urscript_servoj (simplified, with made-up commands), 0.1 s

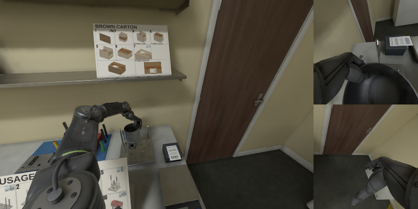R joints 134 67 -116 118 83 -72 52, 493 -268 459, 0 0 -100, 100 0 0, 81, tips 13 -10 103, 18 89 104, 3 90 105, -11 90 102, -24 88 86. L joints 86 73 -114 51 137 -56 -35, 470 572 198, -24 -30 -92, -97 6 24, 0, tips 12 -36 103, 18 -45 105, 3 -45 105, -11 -39 101, -23 -41 92. Torso joints 845. Base. Head 43 29. Camera 121 64 742, 64 59 -49, 68 -74 0
right: servoj([2.3443, 1.1676, -2.0261, 2.0661, 1.4526, -1.2498, 0.9055])
right: rq_move(0)
right: set_thumb([0.013, -0.010, 0.103])
right: set_index([0.018, 0.089, 0.104])
right: set_middle([0.003, 0.090, 0.105])
right: set_ring([-0.011, 0.090, 0.102])
right: set_little([-0.024, 0.088, 0.086])
left: servoj([1.5018, 1.2816, -1.9958, 0.8935, 2.3951, -0.9842, -0.6152])
left: rq_move(255)
left: set_thumb([0.012, -0.036, 0.103])
left: set_index([0.018, -0.045, 0.105])
left: set_middle([0.003, -0.045, 0.105])
left: set_ring([-0.011, -0.039, 0.101])
left: set_little([-0.023, -0.041, 0.092])
set_torso([0.845])
set_base([0.000, 0.000, 0.0000])
set_head([0.7448, 0.5034])

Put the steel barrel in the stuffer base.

right: servoj([2.3451, 1.1719, -2.0267, 2.0706, 1.4509, -1.2505, 0.9061])
left: servoj([1.2669, 1.1734, -1.9091, 0.7459, 2.5201, -0.8644, -0.7362])
left: set_thumb([0.018, -0.074, 0.076])
left: set_index([0.016, -0.021, 0.091])
left: set_middle([0.005, -0.027, 0.093])
left: set_ring([-0.010, -0.036, 0.100])
left: set_little([-0.024, -0.042, 0.092])
set_torso([0.846])
set_base([0.000, 0.000, 0.0001])
